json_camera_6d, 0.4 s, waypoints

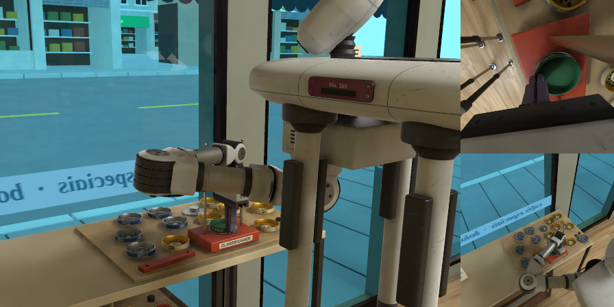R 1 214 1431, -1 98 22, -58 -18 79, 3. Base. Camera 583, 1 -98 -21
{"arm": {"position": [0.001, 0.214, 1.431], "rotation": [-0.812, 0.117, -0.572, -0.584, -0.181, 0.791], "gripper": 0.003}, "base": [0.000, 0.000, 0.000]}

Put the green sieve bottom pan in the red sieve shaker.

{"arm": {"position": [0.001, 0.215, 1.431], "rotation": [-0.804, 0.116, -0.583, -0.594, -0.178, 0.784], "gripper": 0.020}, "base": [0.000, 0.000, 0.000]}
